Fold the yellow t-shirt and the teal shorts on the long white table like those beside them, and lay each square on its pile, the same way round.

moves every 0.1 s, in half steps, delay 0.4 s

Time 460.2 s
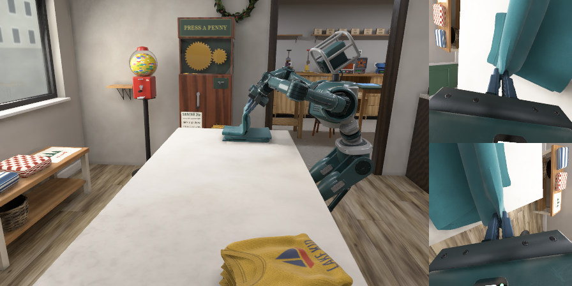C516 R552583758442581491419442507007e627536824 L546583703444581519581558492008e596544620

R445440505501498515500 L447438505502500516500
R441448503500500517500 L440448505501500515500
R436458505501500515500 L436458505501500515500
R430466505501500515500 L431466506501500515500
R425470506501500515500 L427472506501500513500
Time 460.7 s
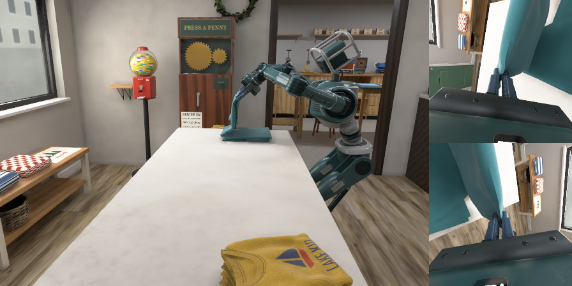C516 R537564760430571492428431506007e625531819 L532564705433571520572569494008e595538625

R425476506501500513500 L427478506501500513500
R427482506501500513500 L427484506501500513500
R432492504499500513500 L431494506502500511500
R436500505500500511500 L438502506503500510500
R440508505501500509500 L442510506501500509500
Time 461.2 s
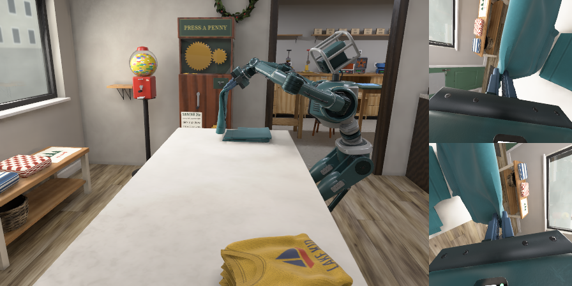C516 R521554761423563492437423505007e619531812 L516554706425563520563577494008e592537632

R445514505501500509500 L447514505501500509500
R451520505499500508500 L451520505501500509500
R455522504499500508500 L455520504501500509500
R461522502500500506500 L462522505
R470520501502500507500 L469520503500500504500
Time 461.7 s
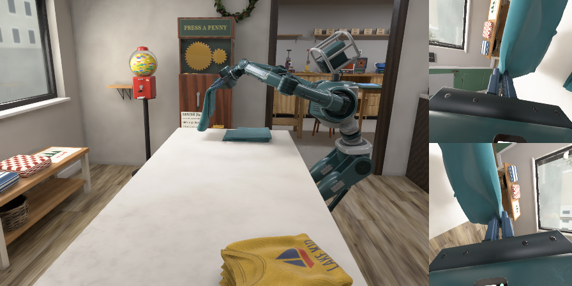C516 R500552763417555493445417504007e611536802 L496552708419555521555583495008e588540642

R489516500500500504500 L491516501
R511514498 L513512499
R529514498500500500500 L527514496500498500500
R532516500501500498500e518488532 L531518497
R535522498499500497500e518488532 L534522496501500498500e506496468
